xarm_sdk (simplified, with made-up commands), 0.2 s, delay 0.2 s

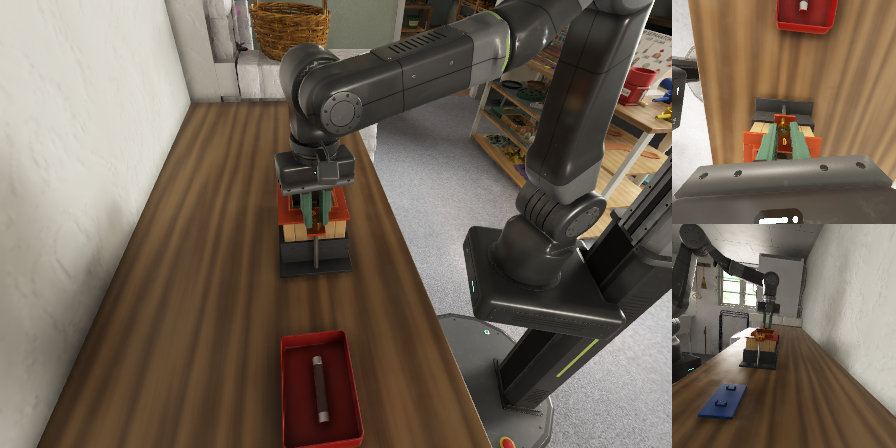R 530 197 134, 0 0 -100, 88 47 0, 17. Base. Camera 435 614 502, 11 -74 -67, -98 -17 3
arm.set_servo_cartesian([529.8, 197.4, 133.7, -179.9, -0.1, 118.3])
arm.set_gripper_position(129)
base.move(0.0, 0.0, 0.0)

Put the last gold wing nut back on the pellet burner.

arm.set_servo_cartesian([528.6, 197.3, 132.0, -179.8, 0.0, 118.2])
arm.set_gripper_position(261)
